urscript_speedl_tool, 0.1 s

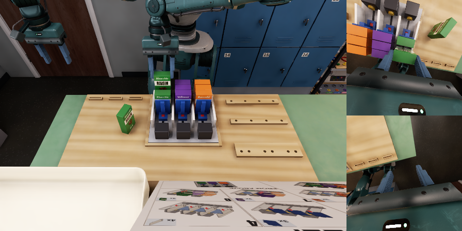R -407 404 603, -1 100 1, -100 -1 4, 62. L -43 430 549, 0 97 -26, -100 0 1, 55. Base. Camera 1447, -1 76 65, 100 1 0

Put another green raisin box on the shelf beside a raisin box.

speedl(in_tool([0.000, 0.000, 0.000, 0.00, 0.00, 0.00]), a=5) # right
rq_move(112) # right
speedl(in_tool([-0.007, 0.004, 0.083, 0.00, 0.00, 0.00]), a=5) # left
rq_move(141) # left
set_base([0.000, 0.000, 0.00])
